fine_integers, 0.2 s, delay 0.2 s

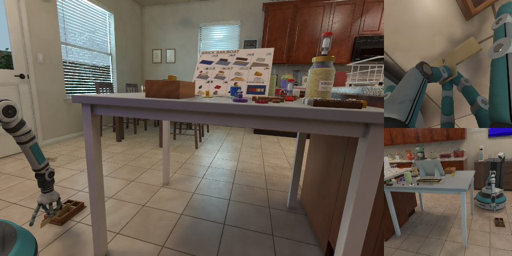R 393 263 142, 2 1 -100, 59 -81 0, 0, tips 0 -7 145, 96 -31 143, 5 6 147, -6 6 147, -92 -30 144. Base. Camera 286 -1011 888, 67 71 -21, 73 -68 3
39278,26346,14191,-29817,-9769,-283,0,0,-724,14474,9562,-3138,14276,502,607,14716,-579,626,14699,-9216,-3021,14419,0,0,0

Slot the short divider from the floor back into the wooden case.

41585,32191,13354,-26436,-17315,-1632,2213,-100,1676,12674,9937,-3267,14003,-1398,-1793,12316,1126,-1378,12795,-9204,-3027,14426,-5,-4,0
